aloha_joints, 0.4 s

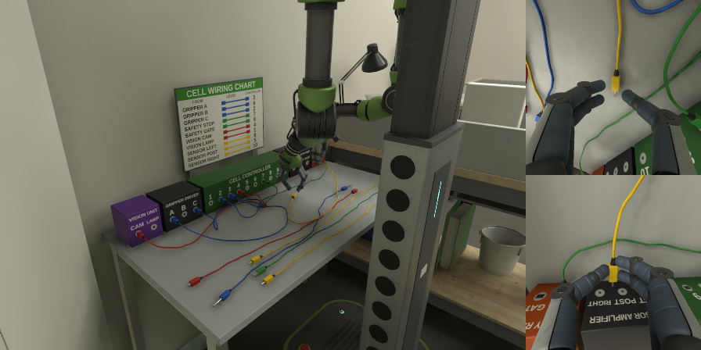R joints -1 -11 93 -35 -77 -89, 402 -263 878, 4 11 -99, -12 99 10, 7, tips 0 -13 144, 12 11 145, -12 11 146. L joints -48 -4 81 -33 -68 -94, 346 -21 844, -9 -10 -99, 89 43 -13, 23, tips 0 21 145, 12 -19 146, -12 -20 146. Torso joints 826. Base. Camera -430 936 1397, 65 -66 -38, -72 -70 -2
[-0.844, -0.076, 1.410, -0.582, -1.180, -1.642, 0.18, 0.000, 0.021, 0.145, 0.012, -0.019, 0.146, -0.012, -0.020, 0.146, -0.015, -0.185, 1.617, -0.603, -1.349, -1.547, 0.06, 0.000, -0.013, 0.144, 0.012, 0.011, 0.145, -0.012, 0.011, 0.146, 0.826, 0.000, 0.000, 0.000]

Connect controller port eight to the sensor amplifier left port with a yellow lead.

[-0.870, -0.089, 1.366, -0.652, -1.143, -1.564, 0.18, 0.000, 0.021, 0.145, 0.012, -0.019, 0.146, -0.012, -0.020, 0.146, -0.015, -0.184, 1.616, -0.603, -1.350, -1.547, 0.00, 0.000, -0.007, 0.141, 0.012, 0.006, 0.143, -0.012, 0.004, 0.143, 0.826, 0.000, 0.000, 0.000]
